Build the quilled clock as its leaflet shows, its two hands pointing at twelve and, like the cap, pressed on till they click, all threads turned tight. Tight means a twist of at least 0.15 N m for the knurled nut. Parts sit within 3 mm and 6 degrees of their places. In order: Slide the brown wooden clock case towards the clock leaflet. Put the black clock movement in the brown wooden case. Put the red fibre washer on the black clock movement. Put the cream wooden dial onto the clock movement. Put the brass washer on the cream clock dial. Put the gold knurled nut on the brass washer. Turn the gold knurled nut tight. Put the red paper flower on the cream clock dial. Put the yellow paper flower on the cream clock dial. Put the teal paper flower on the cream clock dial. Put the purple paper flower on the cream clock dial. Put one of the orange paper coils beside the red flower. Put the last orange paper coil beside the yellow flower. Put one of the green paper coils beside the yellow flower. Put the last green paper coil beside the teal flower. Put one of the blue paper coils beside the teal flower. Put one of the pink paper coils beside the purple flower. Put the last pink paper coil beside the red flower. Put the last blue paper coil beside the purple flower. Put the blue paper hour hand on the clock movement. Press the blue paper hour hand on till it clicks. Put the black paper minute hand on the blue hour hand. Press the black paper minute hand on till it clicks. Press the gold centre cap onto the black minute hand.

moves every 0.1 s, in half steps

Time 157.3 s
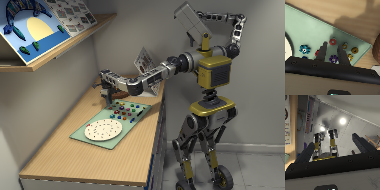C525 R597627728500600500591500541110e668585716 L429690625500600500529500596030e478636571

L500534502
L500534502
L500526500e500508502
L500514498
hold
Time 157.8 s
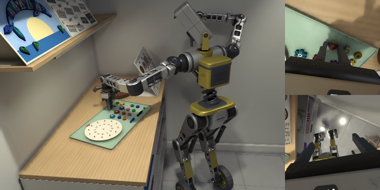C525 R597627728500600500591500541110e668585716 L429697625500600500529500596030e478637571

hold
L500500500500502500490
hold
hold
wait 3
L500476502
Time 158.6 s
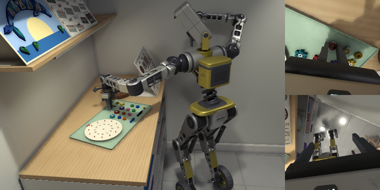C525 R597627728500600500591500541110e668585716 L429697625500600500530500595023e478637571

L501450506
L502432526
L505428554
L508444588
L510468612
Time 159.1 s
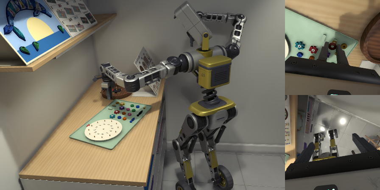C525 R598627728500600500591500541110e668585716 L430681637500600501530500595023e472632578

L509488622
L510496624
L511500622
L511500620500500500500e479454609
L510502612
